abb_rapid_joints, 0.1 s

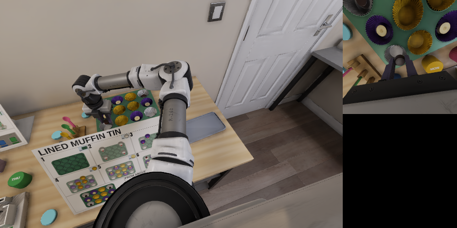R joints 27 95 -104 96 -86 76 -101, 739 176 75, 0 -1 -100, -19 -98 1, 27. Torso joints 684. Base. Head -16 52. Camera 242 -21 668, 59 -17 -79, -28 -96 0
MoveAbsJ [26.9,95.2,-104.4,96.0,-86.1,75.5,-101.1], vmax, fine, tool0;
g_MoveTo 27.0;
Set_torso [683.8];
Set_base [0.0,0.0,0.0];
Set_head [-16.1,52.0];

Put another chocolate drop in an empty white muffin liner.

MoveAbsJ [25.6,94.3,-105.1,94.7,-86.9,74.8,-100.9], vmax, fine, tool0;
g_MoveTo 25.1;
Set_base [0.0,-0.2,0.0];
